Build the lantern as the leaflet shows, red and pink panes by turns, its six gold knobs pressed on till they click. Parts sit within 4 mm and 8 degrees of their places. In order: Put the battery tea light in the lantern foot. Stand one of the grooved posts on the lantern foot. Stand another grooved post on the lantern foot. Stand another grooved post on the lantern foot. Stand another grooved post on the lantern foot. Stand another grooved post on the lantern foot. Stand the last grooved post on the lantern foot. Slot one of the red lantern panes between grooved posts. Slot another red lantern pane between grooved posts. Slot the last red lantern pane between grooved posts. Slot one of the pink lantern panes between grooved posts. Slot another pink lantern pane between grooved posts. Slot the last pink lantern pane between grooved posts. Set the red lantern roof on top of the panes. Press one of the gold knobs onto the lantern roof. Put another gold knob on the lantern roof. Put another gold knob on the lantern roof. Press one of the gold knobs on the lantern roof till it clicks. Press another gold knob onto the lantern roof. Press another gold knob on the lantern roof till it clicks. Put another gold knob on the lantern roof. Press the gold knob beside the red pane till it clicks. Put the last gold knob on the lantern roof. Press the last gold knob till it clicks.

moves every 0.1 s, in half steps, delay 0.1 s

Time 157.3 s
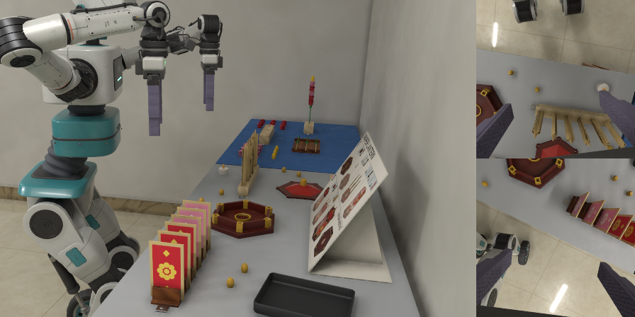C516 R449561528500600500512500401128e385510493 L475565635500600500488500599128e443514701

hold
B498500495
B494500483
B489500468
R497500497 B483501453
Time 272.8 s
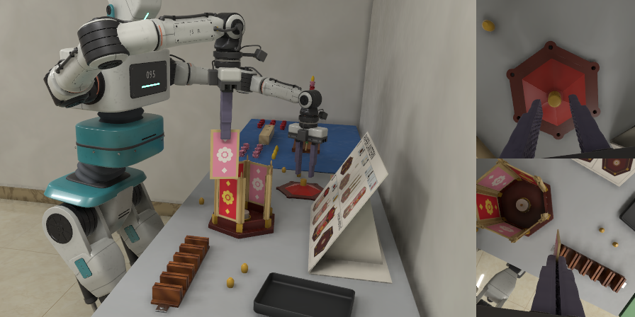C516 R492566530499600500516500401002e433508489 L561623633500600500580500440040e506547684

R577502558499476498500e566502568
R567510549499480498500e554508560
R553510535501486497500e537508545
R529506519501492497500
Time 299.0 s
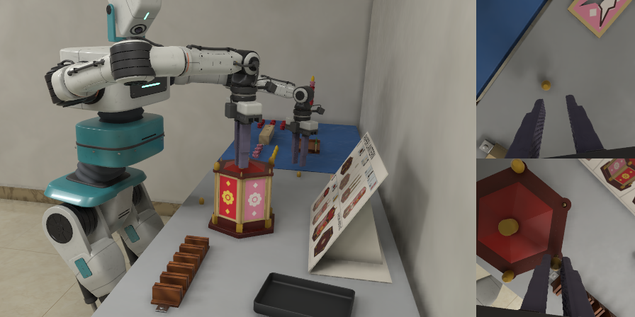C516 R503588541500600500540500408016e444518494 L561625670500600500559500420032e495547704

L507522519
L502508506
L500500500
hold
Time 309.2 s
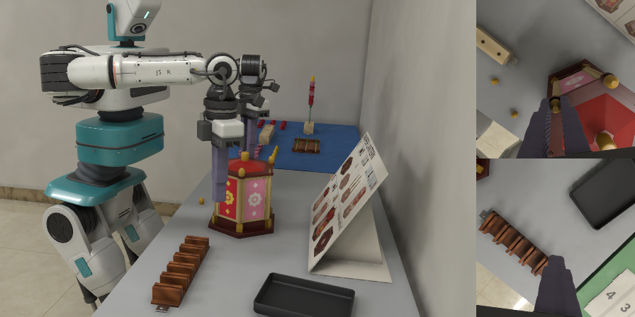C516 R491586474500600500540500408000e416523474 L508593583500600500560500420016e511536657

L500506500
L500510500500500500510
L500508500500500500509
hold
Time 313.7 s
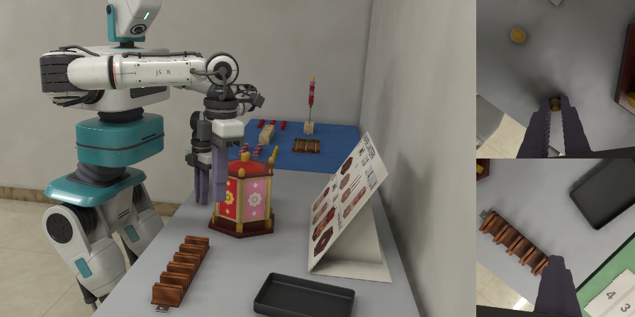C516 R491586475500600500540500408000e416524474 L473637596500600500560500420016e508560662

L502454499
L506436493
L510426487
L514416481
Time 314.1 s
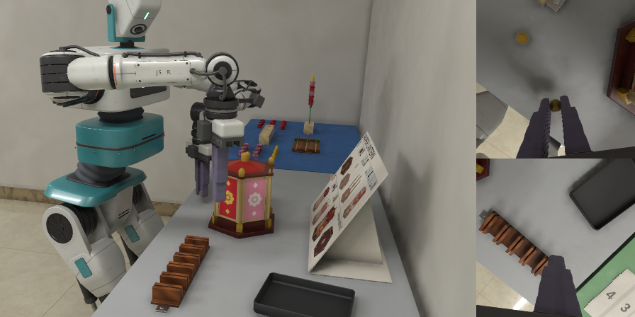C516 R491586475500600500540500408000e416524474 L473628596500600500560500420016e509556662

L516412476
L516410474
L518410476
L520410475
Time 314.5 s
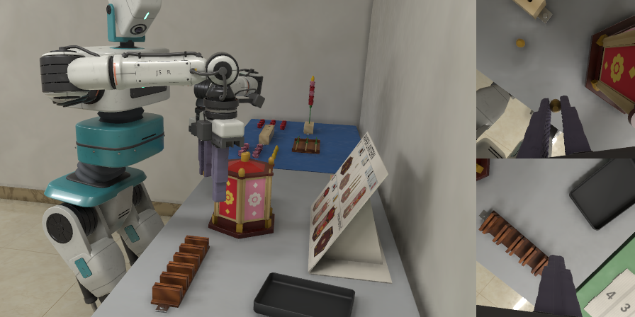C516 R491586475500600500540500408000e416524474 L476609591500600500560500420016e511546658

Re500502500 L522414470e501446476
L532432455
L540452443
L541476445
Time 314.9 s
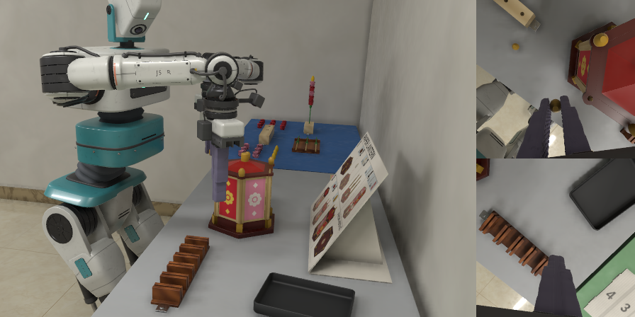C516 R491586475500600500540500408000e416524474 L481592585500600500560500420016e511535652

L534492456
L521500477
hold
hold
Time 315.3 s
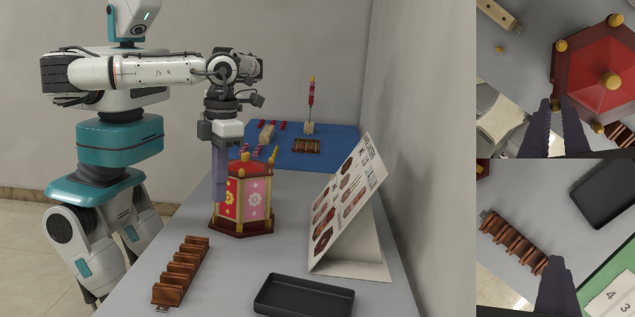C516 R491586474500600500540500408000e416524474 L488588575500600501560501420016e510533645

hold
L500512500
L498524501
L498528501
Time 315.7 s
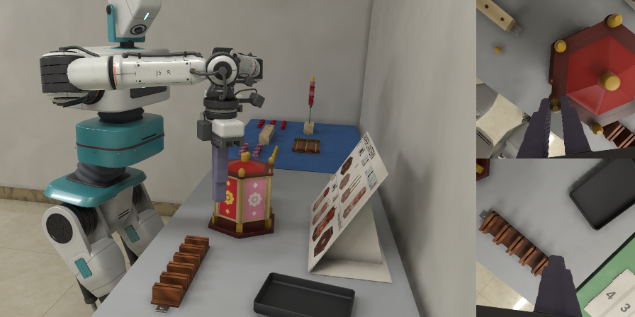C516 R491586475500600500540500408000e416524474 L489588574500600500560500420016e510534645

L500526500
L500522500
L500518500
L501520502
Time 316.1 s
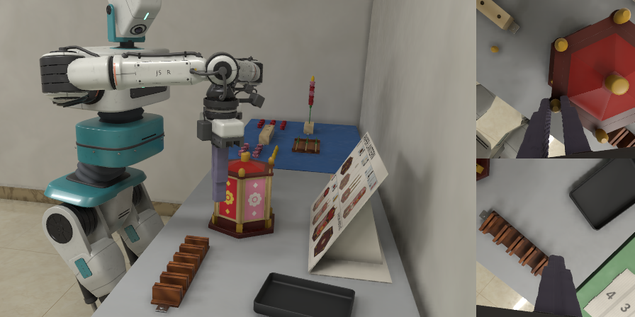C516 R491586475500600500540500408000e416524474 L488593574500600500560500420016e510537646

L501514502
L501500502
L500488500
L500486500
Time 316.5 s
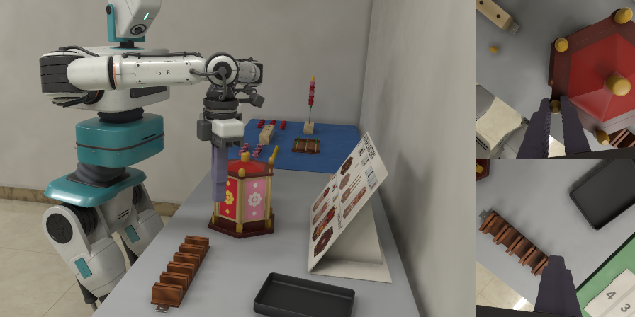C516 R491586475500600500540500408000e416524474 L489594575500600500560500420016e510537646

hold
hold
hold
L500504500
L500508500
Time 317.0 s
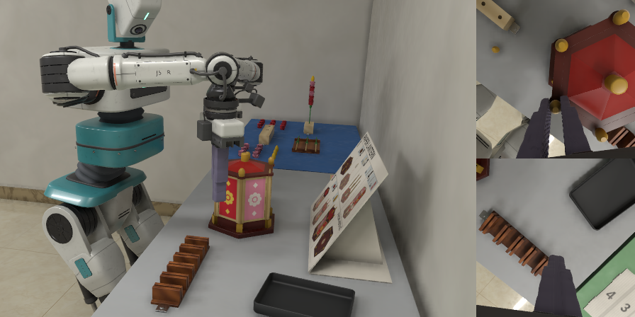C516 R491586474500600500540500408000e416524474 L489592575500600500560500420016e510536646

L500508500
hold
hold
hold
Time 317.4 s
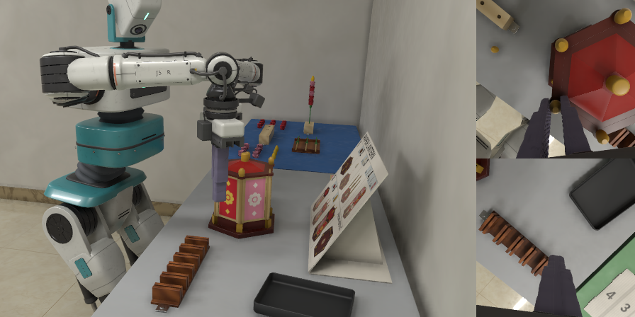C516 R491586475500600500540500408000e416524474 L489594575500600500560500420016e510537646

L500500500500500500510
L500500500500500500509
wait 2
L500492500
L500480500
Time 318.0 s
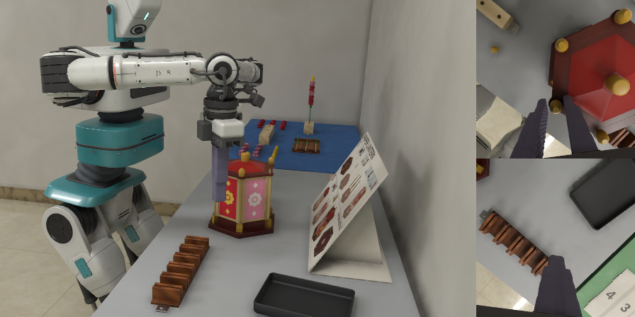C516 R491586475500600500540500408000e416524474 L489594575500600500560500420025e510537646

L500474500
L500474500
L499480498
hold
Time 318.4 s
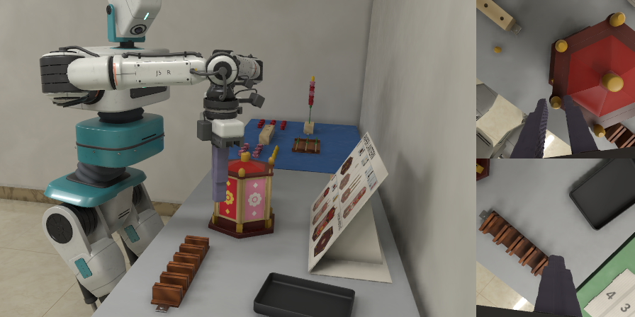C516 R491586475500600500540500408000e416524474 L489589575500600500560500420025e510534646

L500498500
L500500500500500500475
hold
hold
hold
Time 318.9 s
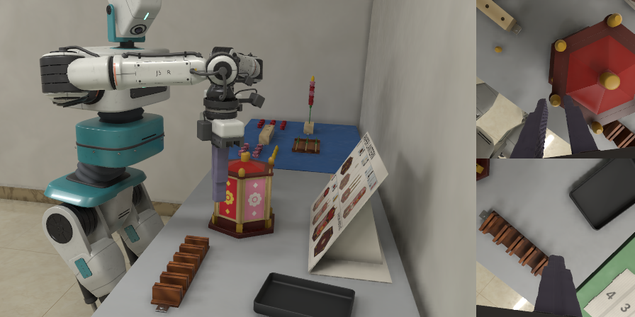C516 R491586475500600500540500408000e416524474 L489588574500600500560500420025e510534645

hold
hold
L500502500
L501512502
L501524502
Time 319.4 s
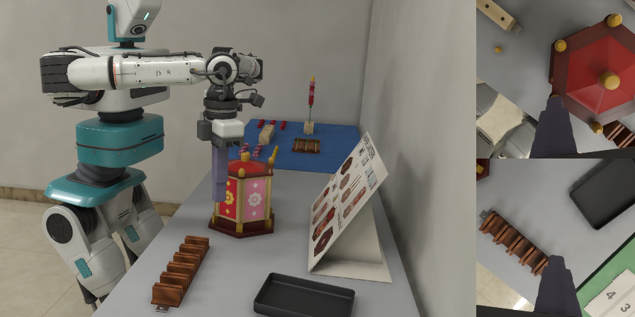C516 R491586475500600500540500408000e416524474 L489588574500600500560500420000e510534645

L500528500
L500532500e501510502
L501536502
hold
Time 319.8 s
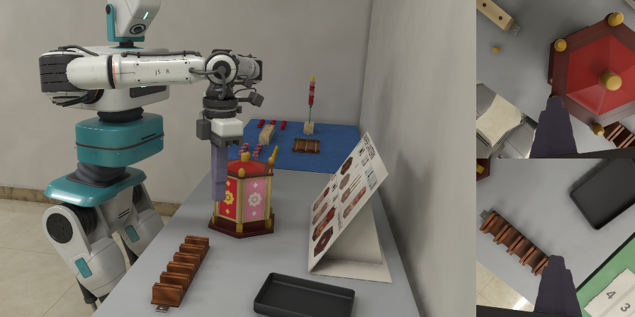C516 R490585475500600500540500408000e416524474 L488589574501600499560499420000e510534646

hold
hold
hold
L500506506
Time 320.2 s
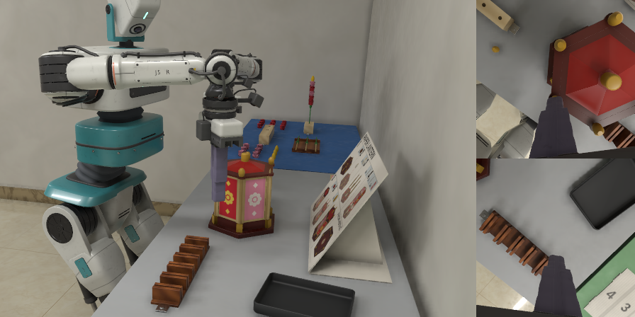C516 R490586475500600500540500408000e416524474 L489589574501600499560498420000e510534646

L500480517503498503532
L502474549
L498488582
L499530589
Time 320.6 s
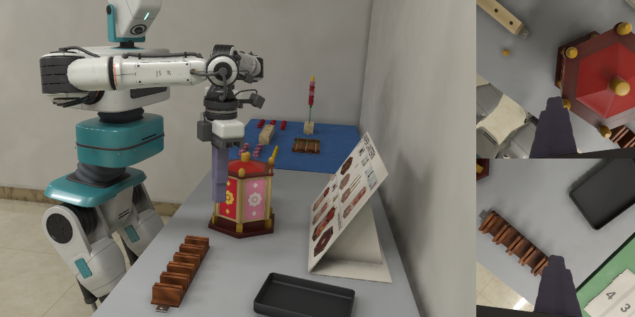C516 R491586474500600500540500408000e416524474 L489586582500600500561500420000e510533650

L500568575
L501586566
L500586565e489542575
L500586565e485534575
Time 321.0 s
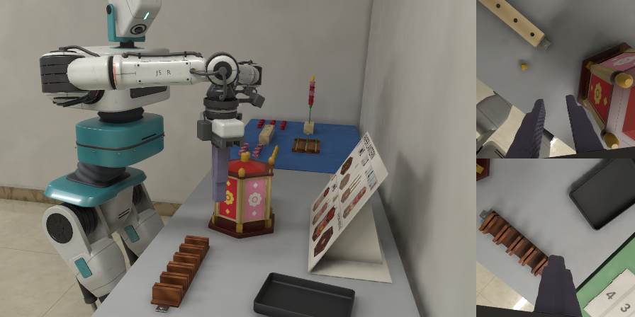C516 R491586474500600500540500408000e416524474 L489600598500600500561500420032e510541668

L500586565
L500586565
L499584563
L500574549
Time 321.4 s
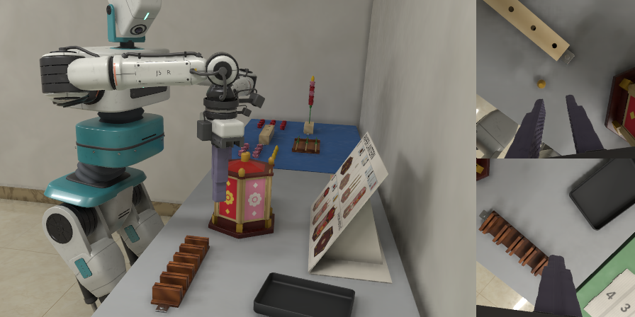C516 R491586475500600500540500408000e416524474 L489619612500600500561500420032e506549684

L499558530
L501532514
L501510504
hold
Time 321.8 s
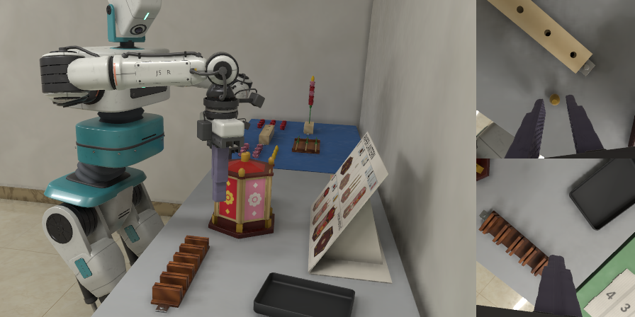C516 R491586475500600500540500408000e416524474 L489630618499600500560500420032e501554692

L500500500
L500502500
L498516501
L496532501
L496534501
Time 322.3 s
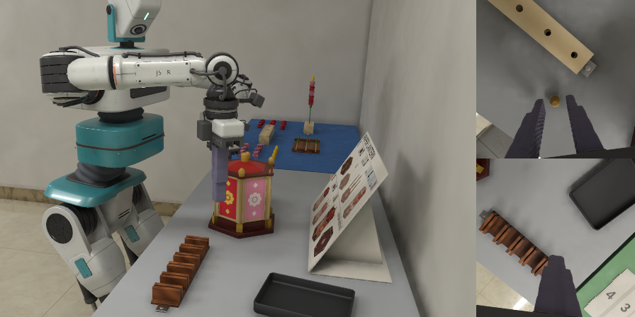C516 R491586475500600500540500408000e416524474 L488632618500600500561500420032e501555692

L499528498499502498500
L499516498
L500506500500500500500
hold
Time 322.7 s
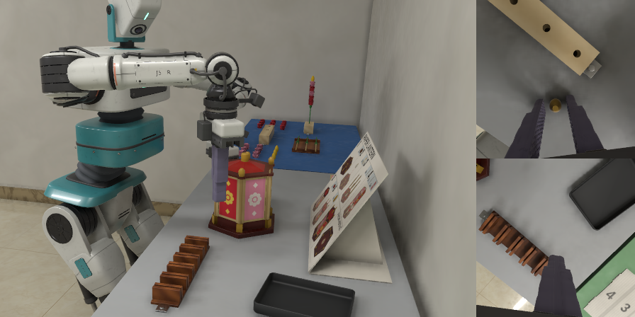C516 R491586475500600500540500408000e416524474 L488637618500600500560500420032e501558691

L500500500500500500468
hold
hold
hold
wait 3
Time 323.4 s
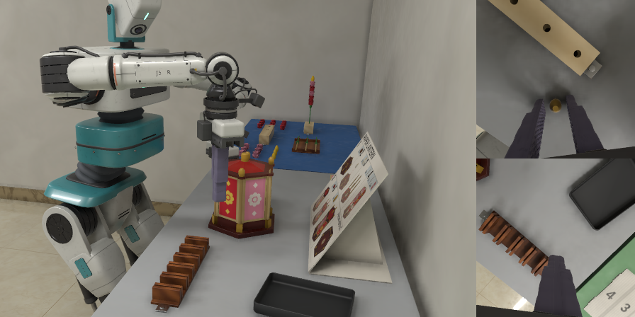C516 R491586475500600500540500408000e416524474 L488637618500600500560500420026e501558691

hold
L500496500
L500472500
L503446497
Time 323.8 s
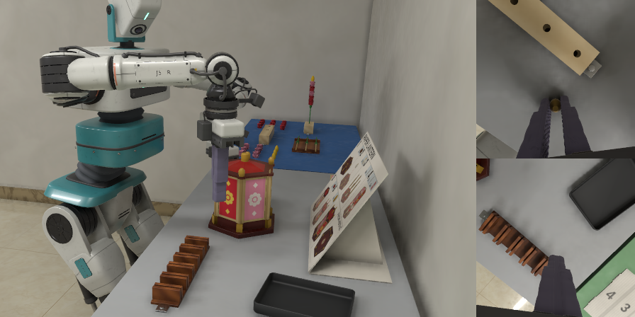C516 R491586475500600500540500408000e416524474 L488637618500600500560500420016e501558691

L511428478
L520420460
L526414447e529458450
L528412441e528456440
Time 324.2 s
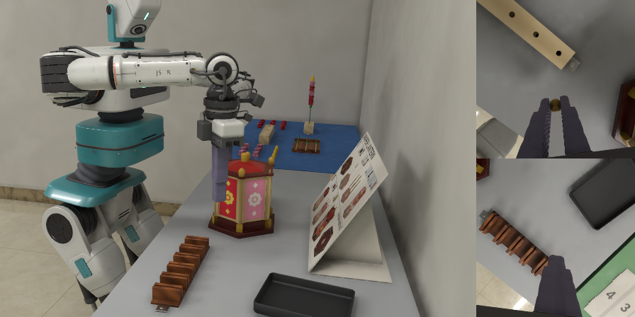C516 R491586475500600500540500408000e416524474 L490622614500600500560500420016e504552688

L530410441e523458439
L530412441e519458439
L530412441e516452442
L530412441
